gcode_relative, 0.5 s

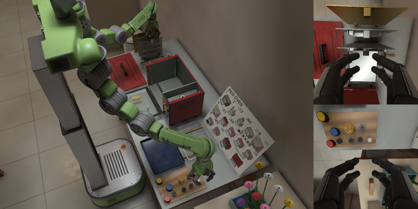R 407 -632 176, 0 -11 -99, 100 0 0, 30, tips 18 -23 147, 18 23 147, -18 23 146, -18 -23 147. L 580 461 221, 0 13 -99, 100 0 0, 29, tips 18 22 147, 18 -22 146, -18 -23 146, -18 22 146. Base. Camera 39 -1101 1442, 21 60 -77, 92 -38 -5

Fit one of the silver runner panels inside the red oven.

T1 G91 G1 X0.0 Y0.0 Z0.0 A0.0 B0.0 C0.0 S30.0
T2 G91 G1 X0.1 Y-0.3 Z-28.8 A0.0 B0.0 C0.0 S29.3
